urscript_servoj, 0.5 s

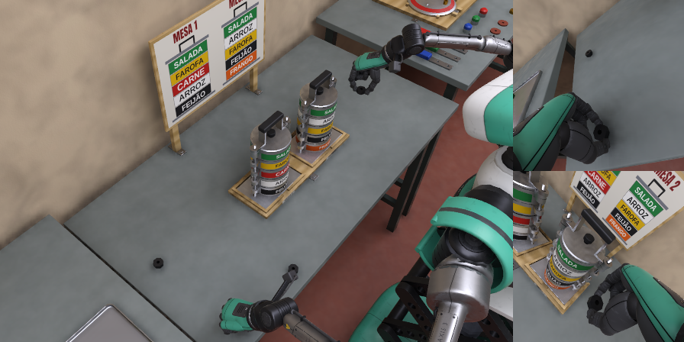R joints 96 67 -78 113 73 -67 33, 536 -220 209, 0 0 -100, 96 27 0, 11, tips 16 29 124, 16 64 125, 6 45 63, -11 42 56, -22 42 50. L joints 101 109 -117 115 56 -35 36, 391 499 16, 0 0 -100, -97 -23 0, 11, tips 15 -28 124, 15 -64 125, 7 -45 63, -10 -43 56, -22 -42 51. Torso joints 219. Base. Camera 36 869 1201, 41 -50 -76, -77 -64 0
servoj([1.6719, 1.1680, -1.3656, 1.9781, 1.2777, -1.1686, 0.5820]) # right
rq_move(227) # right
set_thumb([0.016, 0.029, 0.124]) # right
set_index([0.016, 0.064, 0.125]) # right
set_middle([0.006, 0.045, 0.063]) # right
set_ring([-0.011, 0.042, 0.056]) # right
set_little([-0.022, 0.042, 0.050]) # right
servoj([1.7700, 1.9088, -2.0437, 2.0082, 0.9828, -0.6139, 0.6212]) # left
rq_move(225) # left
set_thumb([0.015, -0.028, 0.124]) # left
set_index([0.015, -0.064, 0.125]) # left
set_middle([0.007, -0.045, 0.063]) # left
set_ring([-0.010, -0.043, 0.056]) # left
set_little([-0.022, -0.042, 0.051]) # left
set_torso([0.219])
set_base([0.000, 0.000, 0.0000])

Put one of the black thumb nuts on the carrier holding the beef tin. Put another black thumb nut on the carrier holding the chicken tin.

servoj([1.8165, 0.8610, -1.3339, 1.5391, 1.4236, -1.2622, 0.3262]) # right
rq_move(255) # right
set_thumb([0.017, 0.046, 0.119]) # right
set_index([0.018, 0.048, 0.120]) # right
set_middle([0.006, 0.044, 0.062]) # right
set_ring([-0.011, 0.043, 0.055]) # right
set_little([-0.022, 0.042, 0.051]) # right
servoj([1.7693, 1.9070, -2.0465, 2.0066, 0.9809, -0.6119, 0.6238]) # left
rq_move(255) # left
set_thumb([0.016, -0.044, 0.120]) # left
set_index([0.018, -0.049, 0.121]) # left
set_middle([0.007, -0.044, 0.063]) # left
set_ring([-0.010, -0.043, 0.057]) # left
set_torso([0.220])
set_base([0.000, 0.000, -0.0002])
